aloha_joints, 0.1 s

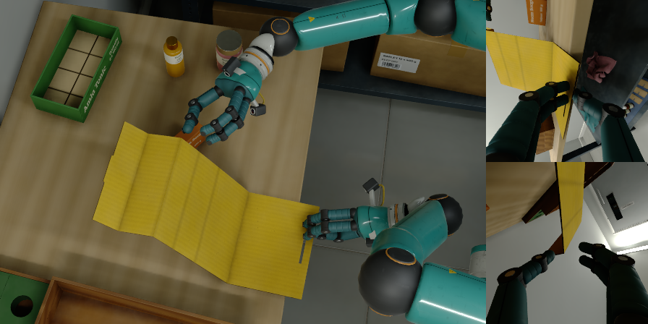R joints 81 47 -43 62 -26 38 35, 732 -65 988, 44 90 1, -76 37 53, 36, tips 0 -27 145, 12 26 146, -12 26 146. L joints 119 21 -118 116 -151 105 -35, 516 24 827, 92 15 -36, -36 -6 -93, 0, tips 0 12 144, 12 -3 145, -12 -3 145. Torso joints 399. Base. Camera 551 533 2180, 7 -42 -91, -98 -17 0
[2.084, 0.371, -2.057, 2.019, -2.639, 1.827, -0.603, 0.00, 0.000, 0.012, 0.144, 0.012, -0.003, 0.145, -0.012, -0.003, 0.145, 1.407, 0.817, -0.759, 1.084, -0.461, 0.664, 0.608, 0.29, 0.000, -0.027, 0.145, 0.012, 0.026, 0.146, -0.012, 0.026, 0.146, 0.399, 0.000, 0.000, 0.000]

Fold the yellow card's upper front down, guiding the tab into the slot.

[2.084, 0.377, -2.053, 2.021, -2.630, 1.811, -0.609, 0.00, 0.000, -0.020, 0.121, 0.012, 0.016, 0.136, -0.012, 0.014, 0.136, 1.408, 0.817, -0.759, 1.085, -0.462, 0.663, 0.609, 0.29, 0.000, -0.028, 0.145, 0.012, 0.026, 0.146, -0.012, 0.026, 0.146, 0.399, 0.000, 0.000, 0.000]
